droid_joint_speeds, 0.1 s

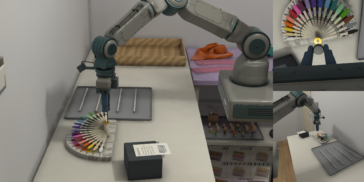R joints -6 58 43 71 -39 66 -126, 623 297 139, 0 -1 -100, -6 -100 1, 26. Torso joints 534. Base. Camera 434 1792 806, 5 -93 -37, -100 -5 0

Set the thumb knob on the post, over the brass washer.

[-0.02, 0.03, -0.01, -0.05, 0.00, 0.03, -0.02, 1.00, 0.000, 0.000, 0.000, 0.00]
